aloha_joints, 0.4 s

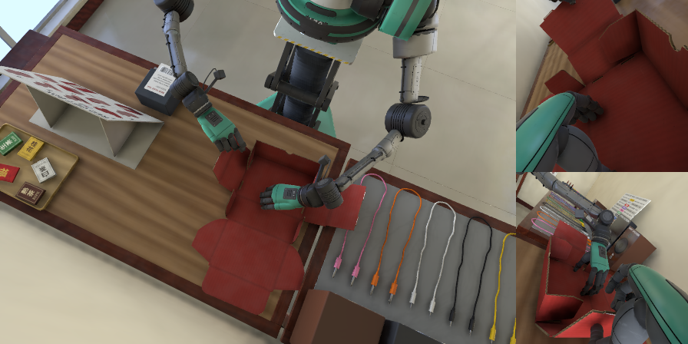R joints 43 52 -44 107 98 -45 -43, 491 -79 124, 15 39 -91, 33 85 42, 30, tips 16 16 107, 16 78 108, 6 44 74, -10 40 66, -22 39 60. L joints 49 29 -42 76 76 -70 -54, 551 109 15, 2 -2 -100, -23 97 -2, 88, tips 13 8 123, 21 -96 125, 4 -93 124, -12 -98 121, -27 -97 106. Torso joints 243. Base. Camera 822 120 975, -32 -11 -94, -42 91 3
[0.856, 0.513, -0.737, 1.330, 1.323, -1.229, -0.946, 0.91, 0.013, 0.008, 0.123, 0.021, -0.096, 0.125, 0.004, -0.093, 0.124, -0.012, -0.098, 0.121, -0.027, -0.097, 0.106, 0.744, 0.912, -0.774, 1.863, 1.710, -0.778, -0.745, 0.31, 0.016, 0.016, 0.107, 0.016, 0.078, 0.108, 0.006, 0.044, 0.074, -0.010, 0.040, 0.066, -0.022, 0.039, 0.060, 0.243, 0.000, 0.000, 0.000]

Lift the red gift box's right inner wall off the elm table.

[0.850, 0.499, -0.748, 1.296, 1.321, -1.224, -0.962, 0.87, 0.015, 0.002, 0.124, 0.021, -0.096, 0.125, 0.004, -0.097, 0.126, -0.012, -0.097, 0.121, -0.027, -0.098, 0.106, 0.851, 0.810, -0.848, 1.890, 1.530, -0.796, -0.525, 0.31, 0.016, 0.016, 0.107, 0.016, 0.078, 0.108, 0.006, 0.044, 0.074, -0.010, 0.040, 0.065, -0.021, 0.039, 0.059, 0.243, 0.000, 0.000, 0.000]
